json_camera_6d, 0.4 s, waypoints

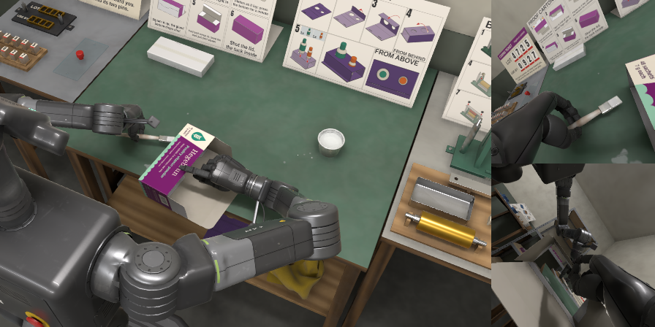R -113 28 1369, -67 -9 74, -62 -48 -62, 0, tips 32 78 95, 29 108 122, 5 40 64, -10 38 59, -22 37 54. L -299 -79 1453, 0 56 83, -7 82 -56, 8, tips 16 -35 124, 24 -58 125, 7 -58 125, -10 -42 56, -22 -42 51. Base. Camera 1976, 1 -59 -81
{"right": {"position": [-0.113, 0.028, 1.369], "rotation": [-0.409, 0.874, -0.261, -0.619, -0.476, -0.625], "gripper": 0.000, "thumb": [0.032, 0.078, 0.095], "index": [0.029, 0.108, 0.122], "middle": [0.005, 0.040, 0.064], "ring": [-0.010, 0.038, 0.059], "little": [-0.022, 0.037, 0.054]}, "left": {"position": [-0.299, -0.079, 1.453], "rotation": [0.998, 0.051, -0.041, -0.066, 0.824, -0.563], "gripper": 0.008, "thumb": [0.016, -0.035, 0.124], "index": [0.024, -0.058, 0.125], "middle": [0.007, -0.058, 0.125], "ring": [-0.010, -0.042, 0.056], "little": [-0.022, -0.042, 0.051]}, "base": [0.000, 0.000, 0.000]}

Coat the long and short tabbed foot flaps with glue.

{"right": {"position": [-0.118, 0.018, 1.370], "rotation": [-0.407, 0.877, -0.255, -0.633, -0.472, -0.614], "gripper": 0.000, "thumb": [0.033, 0.078, 0.095], "index": [0.028, 0.096, 0.126], "middle": [0.005, 0.040, 0.064], "ring": [-0.010, 0.038, 0.059], "little": [-0.022, 0.037, 0.054]}, "left": {"position": [-0.340, -0.069, 1.425], "rotation": [0.966, 0.103, -0.235, -0.186, 0.914, -0.361], "gripper": 0.000, "thumb": [0.015, -0.046, 0.121], "index": [0.023, -0.054, 0.124], "middle": [0.006, -0.052, 0.122], "ring": [-0.010, -0.041, 0.057], "little": [-0.021, -0.040, 0.052]}, "base": [0.000, 0.000, -0.001]}
